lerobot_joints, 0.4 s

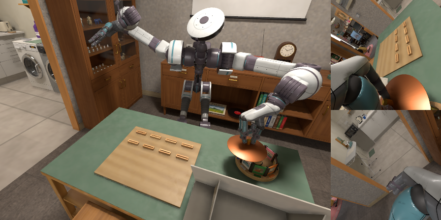R joints 79 119 -10 132 -108 99 0, 490 -608 462, 86 -35 -37, -48 -78 -40, 119, tips 21 -14 152, 30 130 154, 6 130 155. L joints 130 55 -86 92 108 -54 -51, 857 228 152, 35 0 -94, -21 98 -7, 5, tips 21 -38 153, 24 -71 154, 9 -55 79. Torso joints 274. Base. Camera 1464 -16 648, -83 -16 -53, -19 98 0
{"right_j1.pos": 79.5, "right_j2.pos": 119.1, "right_j3.pos": -10.3, "right_j4.pos": 131.9, "right_j5.pos": -108.4, "right_j6.pos": 98.6, "right_j7.pos": 0.1, "right_grip.pos": 100, "right_thumb_x.pos": 21.3, "right_thumb_y.pos": -13.6, "right_thumb_z.pos": 151.9, "right_index_x.pos": 29.9, "right_index_y.pos": 129.6, "right_index_z.pos": 153.6, "right_middle_x.pos": 5.7, "right_middle_y.pos": 130.2, "right_middle_z.pos": 154.5, "left_j1.pos": 130.2, "left_j2.pos": 54.7, "left_j3.pos": -85.9, "left_j4.pos": 91.8, "left_j5.pos": 108.1, "left_j6.pos": -54.3, "left_j7.pos": -50.8, "left_grip.pos": 4, "left_thumb_x.pos": 21.2, "left_thumb_y.pos": -38.1, "left_thumb_z.pos": 152.7, "left_index_x.pos": 24.3, "left_index_y.pos": -71.0, "left_index_z.pos": 154.3, "left_middle_x.pos": 8.5, "left_middle_y.pos": -54.9, "left_middle_z.pos": 78.9, "t1.pos": 274.1, "forward.pos": 0.0, "left.pos": 0.0, "turn_left.pos": 0.0}

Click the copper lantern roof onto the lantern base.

{"right_j1.pos": 79.3, "right_j2.pos": 119.1, "right_j3.pos": -10.4, "right_j4.pos": 131.8, "right_j5.pos": -108.4, "right_j6.pos": 98.6, "right_j7.pos": 0.1, "right_grip.pos": 100, "right_thumb_x.pos": 21.2, "right_thumb_y.pos": -13.5, "right_thumb_z.pos": 151.9, "right_index_x.pos": 30.0, "right_index_y.pos": 129.5, "right_index_z.pos": 153.6, "right_middle_x.pos": 5.7, "right_middle_y.pos": 130.2, "right_middle_z.pos": 154.5, "left_j1.pos": 128.6, "left_j2.pos": 59.5, "left_j3.pos": -85.2, "left_j4.pos": 90.9, "left_j5.pos": 111.9, "left_j6.pos": -56.2, "left_j7.pos": -58.4, "left_grip.pos": 0, "left_thumb_x.pos": 22.2, "left_thumb_y.pos": -48.2, "left_thumb_z.pos": 150.0, "left_index_x.pos": 26.2, "left_index_y.pos": -60.4, "left_index_z.pos": 150.5, "left_middle_x.pos": 8.5, "left_middle_y.pos": -55.0, "left_middle_z.pos": 78.9, "t1.pos": 274.1, "forward.pos": 0.0, "left.pos": -0.1, "turn_left.pos": 0.0}
